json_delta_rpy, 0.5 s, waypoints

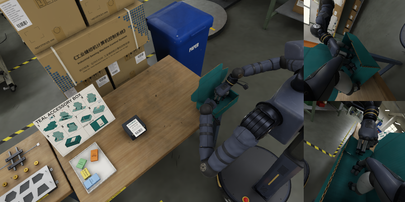R 423 -4 820, 3 10 -99, 15 98 10, 26, tips 15 26 124, 24 67 125, 6 67 125, -10 40 66, -22 39 60. L 418 130 844, 44 1 -90, -5 100 -1, 34, tips 15 -24 124, 23 -75 125, 6 -71 125, -10 -40 65, -22 -39 59. Base. Camera -107 773 2047, 55 -28 -79, -60 -79 -14

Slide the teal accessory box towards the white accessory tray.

{"right": {"position": {"x": -0.2, "y": -0.7, "z": -11.2}, "rotation": {"roll": 0.3, "pitch": 0.2, "yaw": 0.0}, "grip": 0.31, "thumb": {"thumb_x": -1.0, "thumb_y": -3.7, "thumb_z": 1.0}, "index": {"index_x": 0.0, "index_y": -0.1, "index_z": 0.0}, "middle": {"middle_x": 0.0, "middle_y": -0.1, "middle_z": 0.0}, "ring": {"ring_x": 0.0, "ring_y": -0.1, "ring_z": 0.0}, "little": {"little_x": 0.2, "little_y": 0.0, "little_z": 0.0}}, "left": {"position": {"x": 1.0, "y": 7.2, "z": -0.6}, "rotation": {"roll": -0.1, "pitch": 0.1, "yaw": 0.0}, "grip": 0.08, "thumb": {"thumb_x": 1.1, "thumb_y": -16.8, "thumb_z": -3.5}, "index": {"index_x": 0.1, "index_y": 10.4, "index_z": -1.0}, "middle": {"middle_x": 0.1, "middle_y": 10.9, "middle_z": -2.4}, "ring": {"ring_x": 0.1, "ring_y": -1.1, "ring_z": -4.0}, "little": {"little_x": 0.9, "little_y": -1.0, "little_z": -3.8}}}
